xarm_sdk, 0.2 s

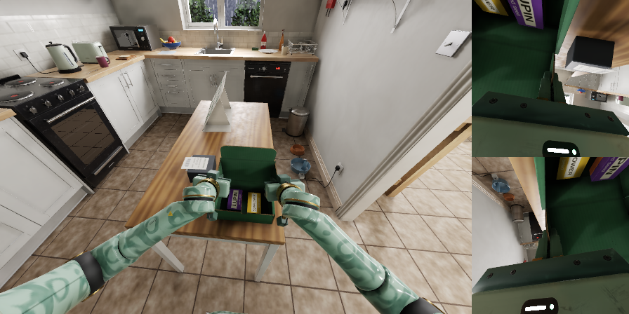R 531 -98 141, 82 13 -56, -18 98 -2, 2. L 529 105 139, 83 -6 -55, 9 100 2, 2. Base. Camera 157 8 596, 73 7 -68, 10 -100 0
right.set_servo_cartesian([530.6, -97.6, 140.9, -177.5, 56.2, -167.8])
right.set_gripper_position(18)
left.set_servo_cartesian([529.2, 105.4, 138.6, 178.3, 56.4, 173.5])
left.set_gripper_position(18)
base.move(0.0, 0.0, 0.0)

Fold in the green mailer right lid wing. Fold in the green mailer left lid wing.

right.set_servo_cartesian([528.0, -88.5, 138.3, -179.3, 57.2, -177.7])
right.set_gripper_position(3)
left.set_servo_cartesian([524.8, 97.6, 133.5, 180.4, 59.5, 183.3])
left.set_gripper_position(3)
